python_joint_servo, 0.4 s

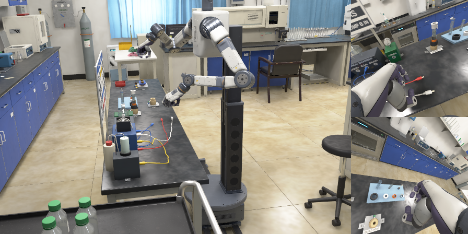R joints 31 54 -30 138 32 -115 78, 436 -289 334, 0 0 -100, 84 -55 0, 12, tips 17 28 107, 18 66 108, 6 44 74, -10 40 66, -21 39 60. L joints -29 33 -21 130 4 -49 49, 317 146 97, 2 -35 -94, -100 -4 -1, 13, tips 17 -28 107, 17 -67 108, 6 -44 74, -10 -40 66, -22 -39 60. Torso joints 907. Base. Camera 584 2206 725, -13 -94 -32, -99 15 -3
right.servo_j([0.549, 0.934, -0.516, 2.416, 0.563, -2.007, 1.357])
right.gripper.move(0.012)
right.move_thumb(0.017, 0.028, 0.107)
right.move_index(0.018, 0.066, 0.108)
right.move_middle(0.006, 0.044, 0.074)
right.move_ring(-0.010, 0.040, 0.066)
right.move_little(-0.021, 0.039, 0.060)
left.servo_j([-0.513, 0.574, -0.364, 2.269, 0.067, -0.855, 0.856])
left.gripper.move(0.013)
left.move_thumb(0.017, -0.028, 0.107)
left.move_index(0.017, -0.067, 0.108)
left.move_middle(0.006, -0.044, 0.074)
left.move_ring(-0.010, -0.040, 0.066)
left.move_little(-0.022, -0.039, 0.060)
torso.move(0.907)
base.move(0.000, 0.000, 0.000)

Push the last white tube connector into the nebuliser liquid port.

right.servo_j([0.546, 0.937, -0.512, 2.418, 0.566, -2.005, 1.357])
right.move_middle(0.007, 0.044, 0.074)
right.move_ring(-0.010, 0.040, 0.065)
right.move_little(-0.021, 0.039, 0.059)
left.servo_j([-0.422, 0.589, -0.504, 2.062, 0.112, -0.676, 0.759])
left.gripper.move(0.012)
left.move_thumb(0.017, -0.027, 0.107)
left.move_index(0.018, -0.067, 0.108)
left.move_little(-0.021, -0.039, 0.060)
